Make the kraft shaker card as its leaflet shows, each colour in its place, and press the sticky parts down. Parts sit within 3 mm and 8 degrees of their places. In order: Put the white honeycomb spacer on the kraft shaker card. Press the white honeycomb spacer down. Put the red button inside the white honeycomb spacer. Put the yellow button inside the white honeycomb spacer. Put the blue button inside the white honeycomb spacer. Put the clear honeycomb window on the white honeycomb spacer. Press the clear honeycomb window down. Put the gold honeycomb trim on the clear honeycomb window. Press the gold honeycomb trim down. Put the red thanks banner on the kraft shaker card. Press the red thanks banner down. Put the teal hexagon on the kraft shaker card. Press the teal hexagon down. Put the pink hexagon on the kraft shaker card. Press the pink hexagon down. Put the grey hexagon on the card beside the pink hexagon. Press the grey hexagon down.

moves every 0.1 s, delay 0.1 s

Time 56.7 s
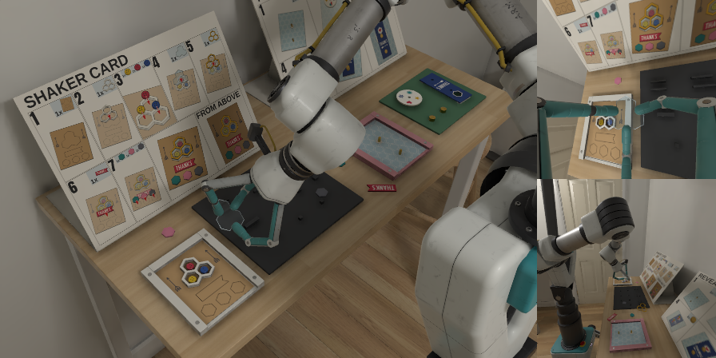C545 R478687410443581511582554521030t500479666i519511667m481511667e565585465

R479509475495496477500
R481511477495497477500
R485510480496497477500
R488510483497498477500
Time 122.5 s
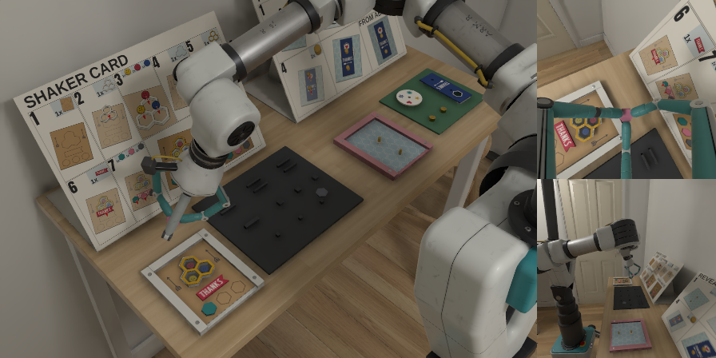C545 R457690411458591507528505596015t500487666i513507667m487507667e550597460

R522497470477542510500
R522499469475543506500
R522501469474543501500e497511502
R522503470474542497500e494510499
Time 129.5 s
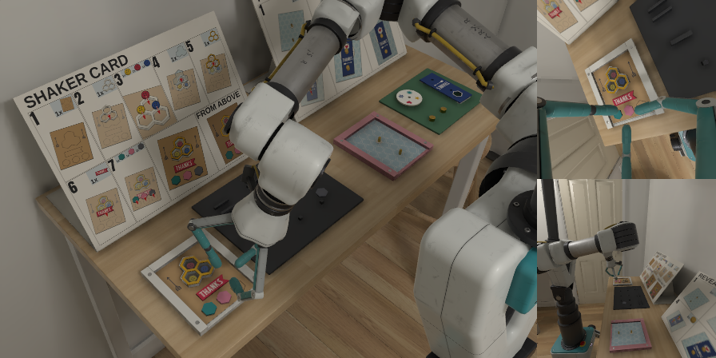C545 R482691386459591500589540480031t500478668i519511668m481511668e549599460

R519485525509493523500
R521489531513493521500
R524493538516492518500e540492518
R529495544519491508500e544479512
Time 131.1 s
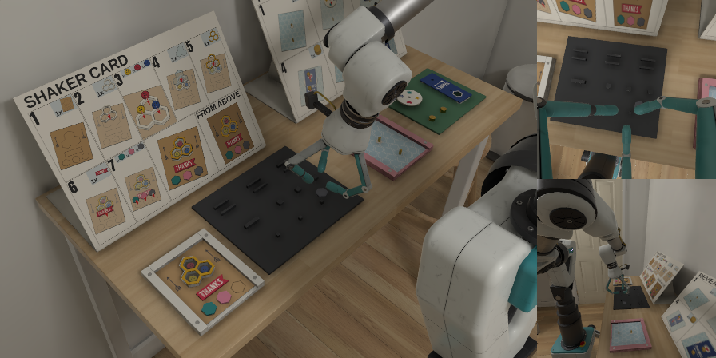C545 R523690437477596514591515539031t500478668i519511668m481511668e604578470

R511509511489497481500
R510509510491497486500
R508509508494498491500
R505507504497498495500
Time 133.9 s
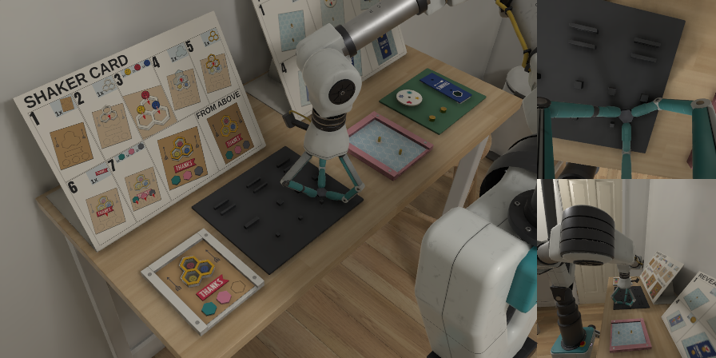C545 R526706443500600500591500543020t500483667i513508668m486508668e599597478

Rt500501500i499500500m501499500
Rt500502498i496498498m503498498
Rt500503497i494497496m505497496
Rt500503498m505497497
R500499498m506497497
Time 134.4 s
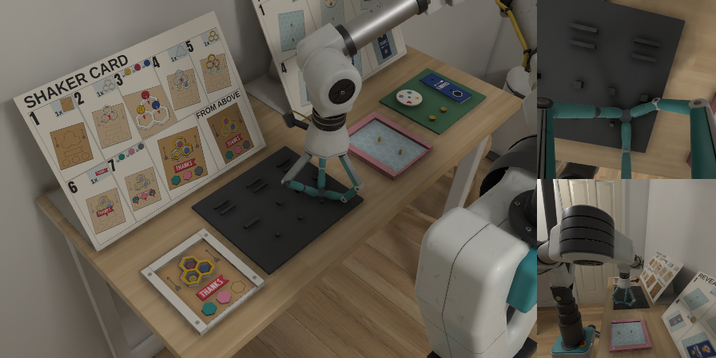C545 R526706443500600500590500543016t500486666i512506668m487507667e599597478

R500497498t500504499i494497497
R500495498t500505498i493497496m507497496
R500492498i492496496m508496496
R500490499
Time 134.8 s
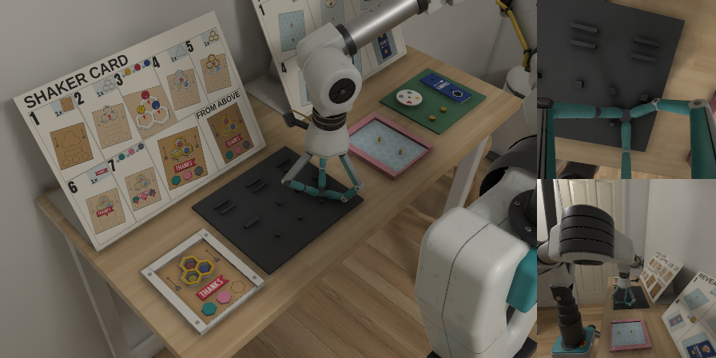C545 R526706443500600500590500543015t500486666i512507667m487507667e599597478

R500491499
hold
hold
hold
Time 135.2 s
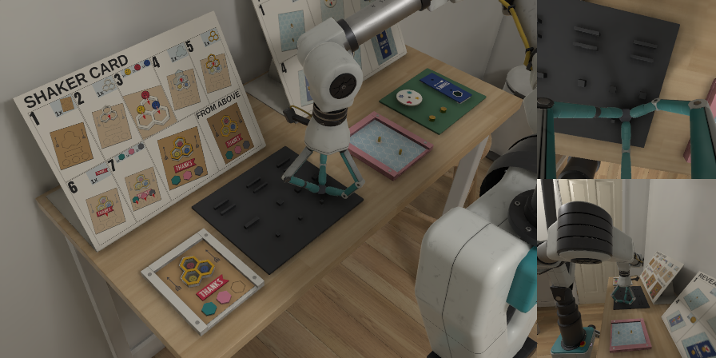C545 R526704443500600500591500542015t500486667i512507667m487507667e600596478

hold
R499493499
R499486498502500502500
R499480497505499507500
R499478495508499511500
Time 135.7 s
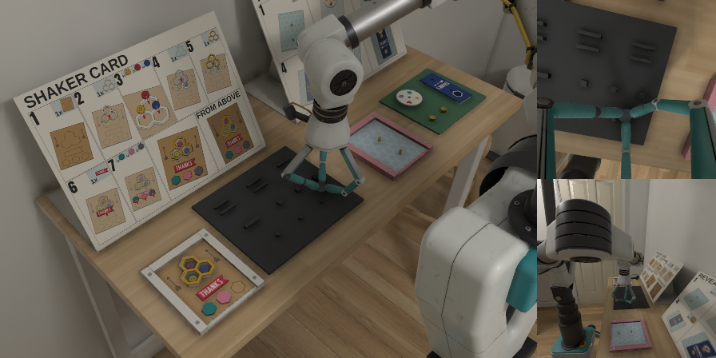C545 R526701443499600501590501543015t500486667i512507667m487507667e601595477

R498478494511499515500
R496480493512499518500e520485494
R491481489513498520500e514484494
R487481485512497520500e506485494
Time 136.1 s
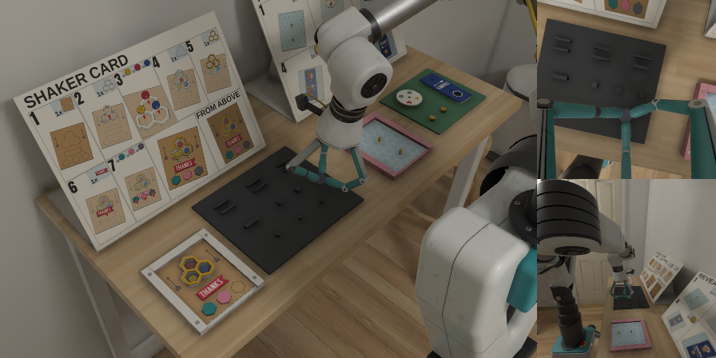C545 R524694442482597513589511544015t500486667i512507667m487507667e606590476

R482482480511496521500
R477484475510495521500t500505497i494495497
R471487465507493519500
R466490456504492517500e458496496
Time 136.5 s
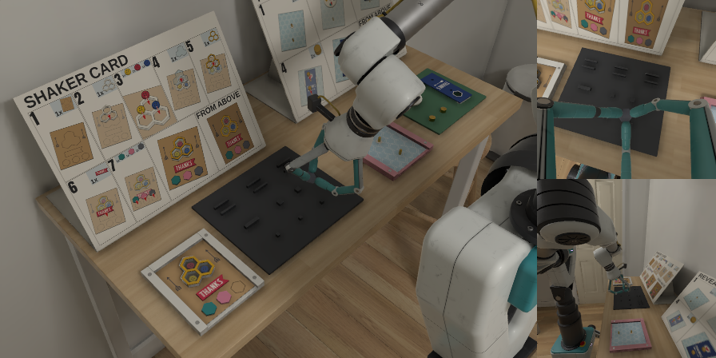C545 R517688437459588524583525551015t500486667i512506667m487507667e606586474

R462494449501490514500
R462497445499489512500
R464500442498489509500e444508492
R466502442496489505500e446509489
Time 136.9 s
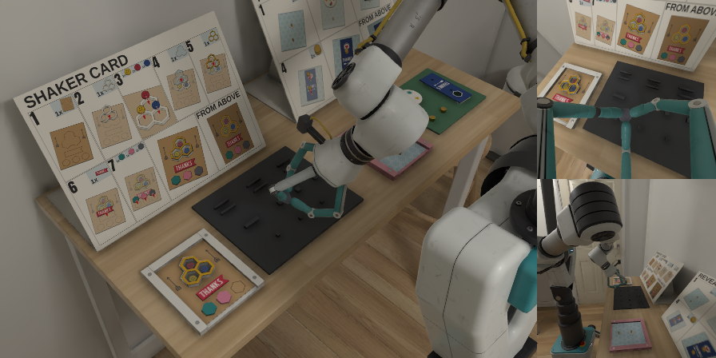C545 R503686421443580520572536560015t500486666i512506667m487507667e589585472

R471505446495490497500e451501485
R476507452494491488500e457498482
R481509460495493482500
R482510465495494479500
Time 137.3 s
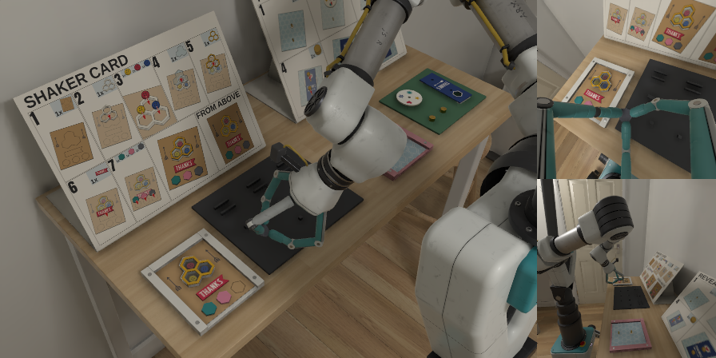C545 R494688403446584509567536565015t500486666i512506668m487507667e570586467

R483512470495495477500
R483513474496496477500
R485512479497497477500
R488511482498497477500
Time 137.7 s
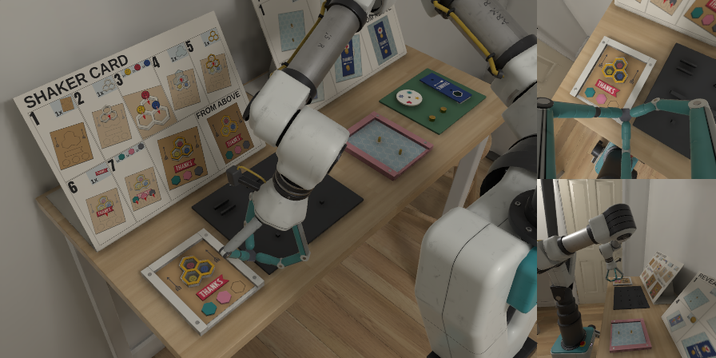C545 R490693394469595503571521567015t500486666i512506668m487507667e557587461

R490510484498498478500
R491511485498498480500
R492510487499498485500
R494509489499499490500
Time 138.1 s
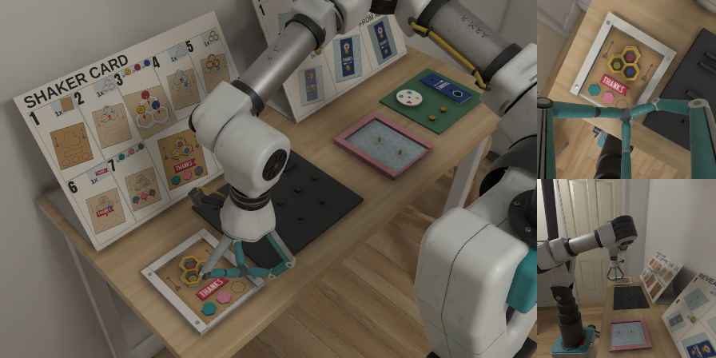C545 R488697389493600501573505569015t500486666i512506668m487507667e545594455

R496506492500499494500
hold
hold
hold
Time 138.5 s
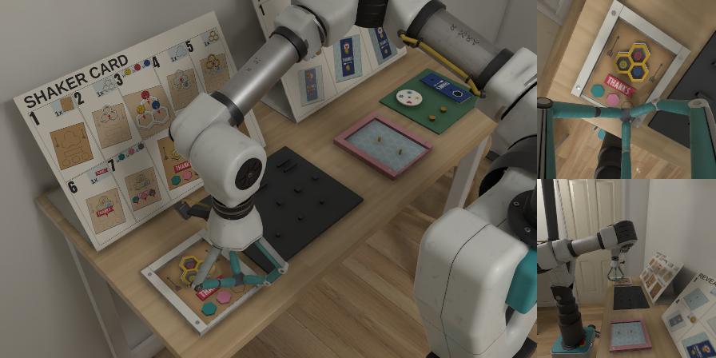C545 R487700387500600500572500569015t500486666i512506668m487507667e540598452

hold
R499504501500502501500
R499509503500503501500
R499514503500503500500e499505501
R499516502500502500500e498505500
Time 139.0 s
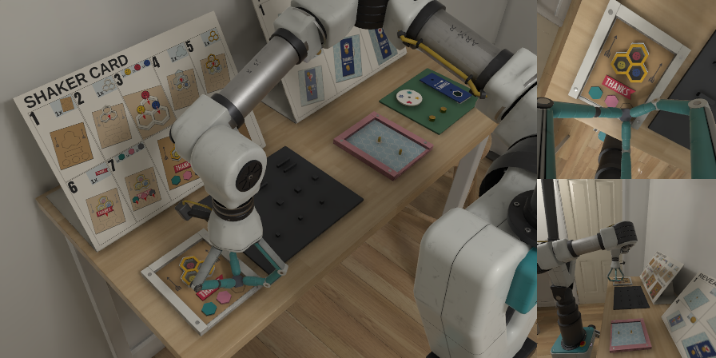C545 R487702387500600500573500568015t500486666i512506668m487507667e540598452

R499513500e497506499
R500510499
Rt500506497i494494496m507497497
hold
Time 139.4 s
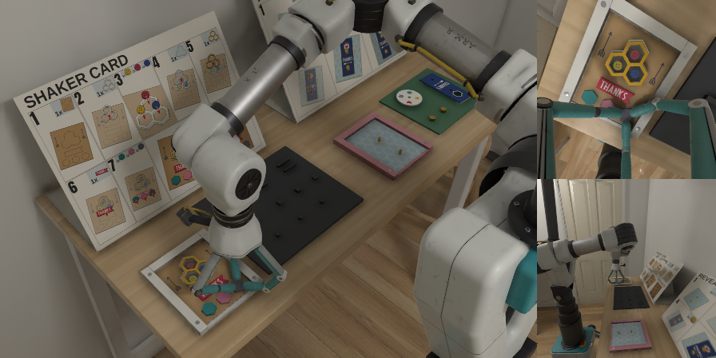C545 R487706388500600500574500567015t500486666i512506667m487507667e539600452

hold
R500500499
Rt500504498i495495497m506498498
Rt500501499i498498499m502499499
R500499499t500499500i501500500m499500500
R500498499i501501500m499501500
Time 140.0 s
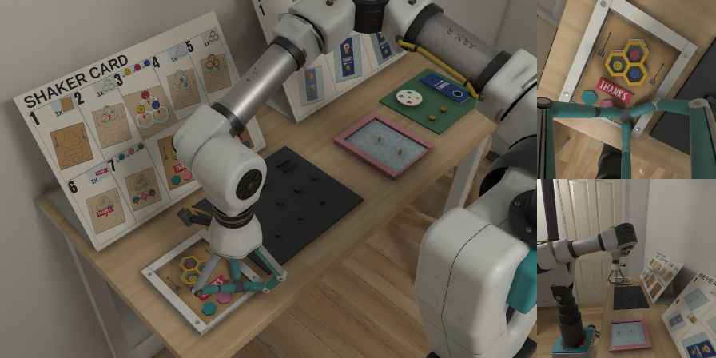C545 R487706388500600500574500567015t500486666i512506667m487507667e539600452

R500496498t500499500
R500495498i501501500m499501500
R500495498t500499501i502501500
hold
Ri501501500
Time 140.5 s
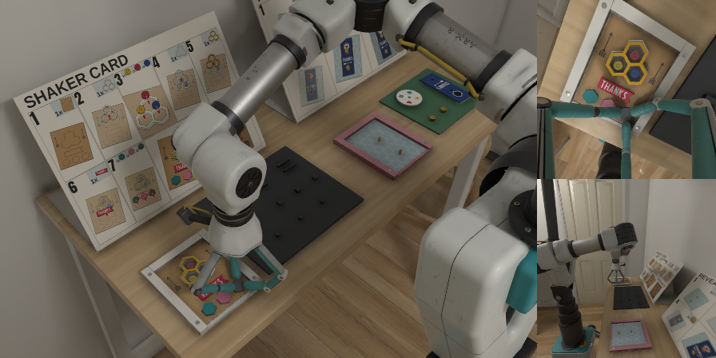C545 R487705388500600500574500567019t500484666i514507668m486508667e539599452

hold
Rt500504500i495498500m504498500
hold
Rt500504500i496497500m504498500
R500499499t500501500i499499499
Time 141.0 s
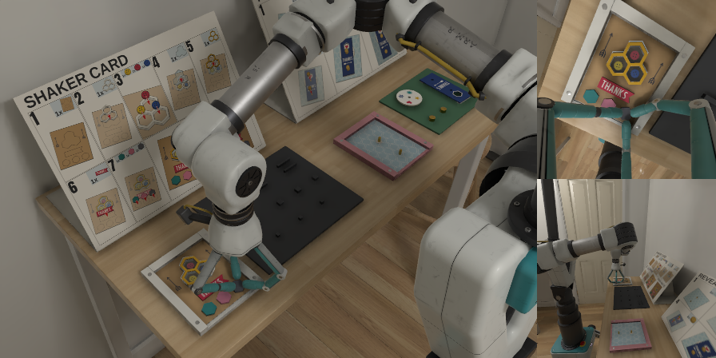C545 R487704388500600500574500567013t500487667i511507668m489506667e539599452

Rt500503499i496498498m504498498
Rt500501500i499500500m501500500
Rt500502499i497498499m503498499
Rt500500501i501500501m500500501
Rt500501499i498499499m502499499
R499499497t500500501i501501501m499501501
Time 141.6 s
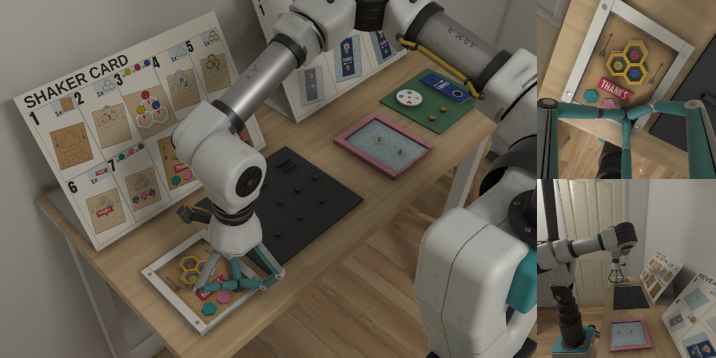C545 R487704388500600500574500567005t500490667i507504667m493504667e539599452

R499501497
R499504497
R499506498
R500508499
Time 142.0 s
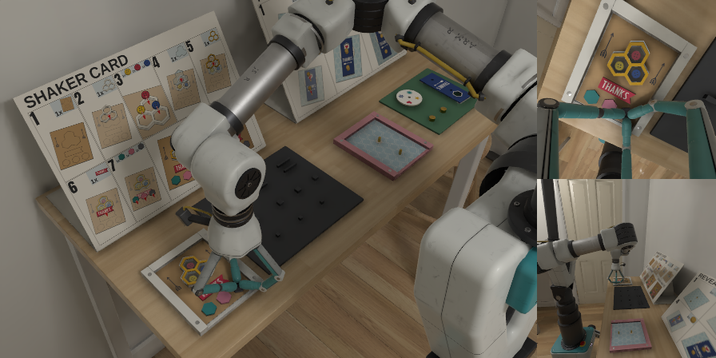C545 R487705387500600500574500567006t500490667i508505667m492505667e539600452

R500507499
hold
Rt500499502
hold
Rt500498503m499499502
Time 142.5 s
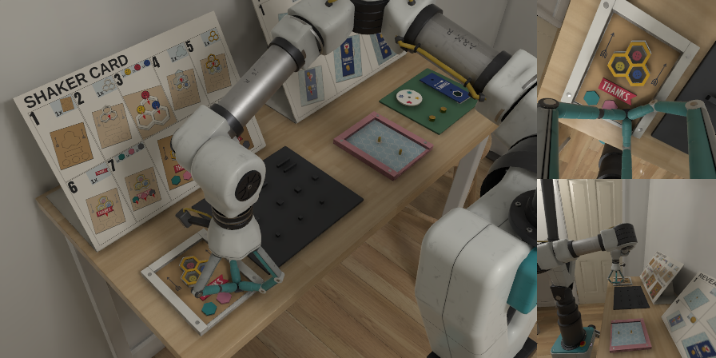C545 R486706387500600500574500567005t500492666i508505666m492505666e539600451

Ri501499502
R501505500t500498504
R501500500t500497504
R501492500t500497504
R502478499501500503500t500497504i501500502m498500502
R503464499501501507500t500495502i502502500m498502500
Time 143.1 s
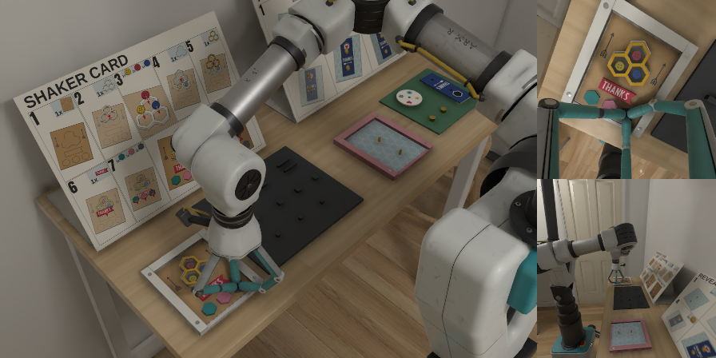C545 R487705387500600500574500567006t500491668i508504668m492504668e539600452

R505457498501500513500t500493498i506504499m493505499
R507459498500500518500t500489498i511507499m489507499
R508465499500500521500t500486498i514508499m486508499
R509468499500500522500t500485509i515509510m486508510
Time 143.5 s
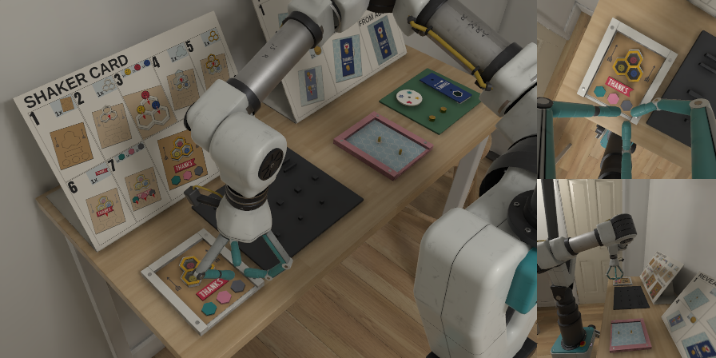C545 R487693387488599501574509567023t500481668i515508668m485509668e546591454

R509471498500500523500t500484525i515509525m486508525e534470509
R510472498500500523500t500488528i510506527m491506527
R511473498500500523500t500490516i507504516m492504516
R513472498500500523500t500484506i513508507m486508507
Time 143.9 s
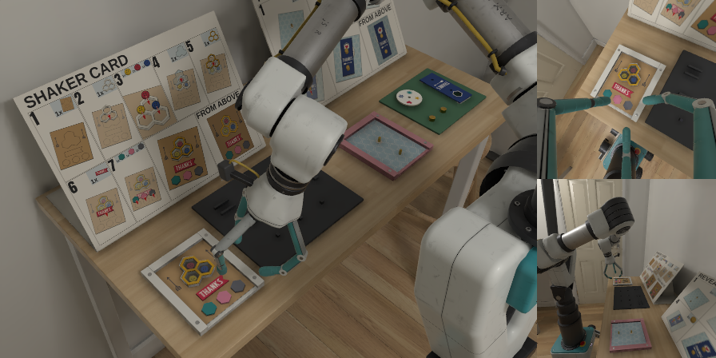C545 R488683388462593501569528567069t500459693i536521692m465520692e557581457

R514472498500500522500t500483502i515509503m484509503
R514473497500500519500t500488501
R511477497500500515500e521489503
R508482498501500510500
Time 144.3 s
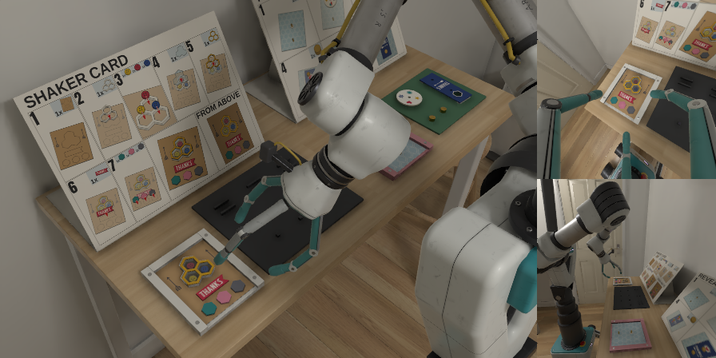C545 R491673387440580501560544567105t500441699i551530699m449529699e566575459

R505489499i501500500
hold
R501498498500500501500
hold
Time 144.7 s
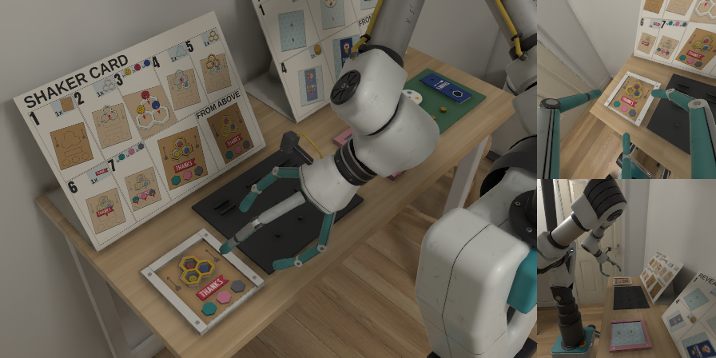C545 R493668387434575501556549567107t500440699i552530700m448530699e570572459

hold
hold
hold
hold
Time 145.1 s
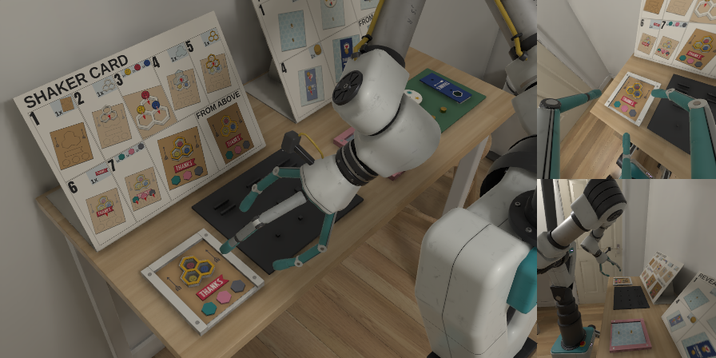C545 R493668387433574501556549567107t500440699i552530700m448530699e570572459

hold
hold
hold
hold
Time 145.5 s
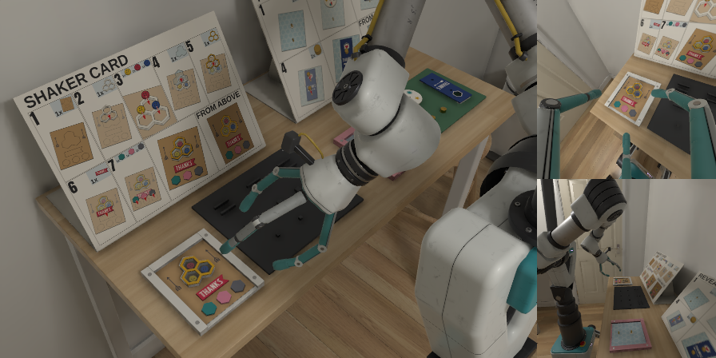C545 R493668387433574501556549567107t500440699i552530700m448530699e570572459

hold
